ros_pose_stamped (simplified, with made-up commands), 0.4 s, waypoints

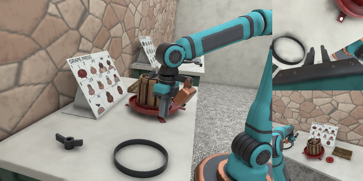R 490 228 106, 0 -1 -100, -47 -89 1, 22. Base. Camera 465 961 418, 18 -94 -30, -98 -20 5
pose: {position: {x: 0.4903, y: 0.2278, z: 0.1059}, orientation: {x: 0.971, y: -0.240, z: 0.000, w: 0.005}}
gripper: {position: 0.0219}
base: {forward: 0.0000, left: 0.0000, turn_left: 0.000}

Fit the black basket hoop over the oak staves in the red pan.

pose: {position: {x: 0.5068, y: 0.3145, z: 0.0532}, orientation: {x: 0.975, y: -0.222, z: -0.001, w: 0.001}}
